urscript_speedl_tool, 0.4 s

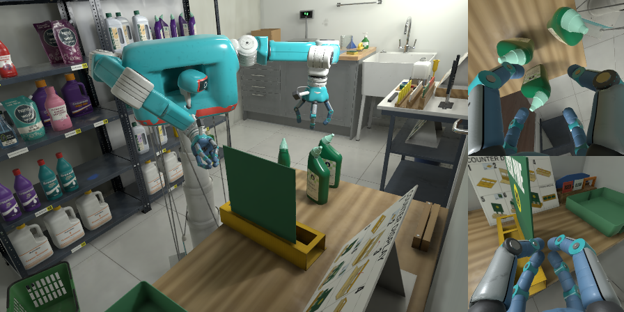R -109 449 867, 37 27 -89, -73 68 -9, 11, tips 0 -12 123, 12 0 123, 0 12 123, -12 0 123. L 240 384 1002, -8 100 4, -97 -8 22, 73, tips 0 43 123, 43 0 123, 0 -43 123, -43 0 123. Base. Camera 666, -4 44 90, 100 8 0

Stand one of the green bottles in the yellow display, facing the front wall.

speedl(in_tool([0.000, 0.000, 0.000, 0.00, 0.00, 0.00]), a=5) # right
rq_move(232) # right
set_thumb([0.000, 0.000, 0.000]) # right
set_index([0.000, 0.000, 0.000]) # right
set_middle([0.000, 0.000, 0.000]) # right
set_ring([0.000, 0.000, 0.000]) # right
speedl(in_tool([-0.057, -0.058, 0.034, 0.12, -0.01, 1.59]), a=5) # left
rq_move(107) # left
set_thumb([0.000, 0.000, 0.000]) # left
set_index([0.000, 0.000, 0.000]) # left
set_middle([0.000, 0.000, 0.000]) # left
set_ring([0.000, 0.000, 0.000]) # left
set_base([0.000, 0.000, 0.000])
